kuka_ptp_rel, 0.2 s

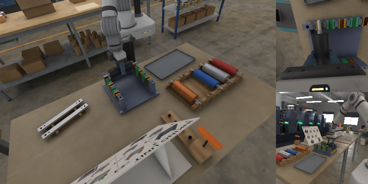R joints 20 37 100 0 43 -121, 577 -193 104, -1 0 -100, 98 19 -1, 47. Torso joints 568. Base. Camera 1176 -272 552, -66 17 -73, 35 93 -9

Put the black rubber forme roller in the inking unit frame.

PTP_REL {A1 -0.03, A2 0.43, A3 0.01, A4 0.00, A5 -0.45, A6 0.03}
GRIP(37.3)
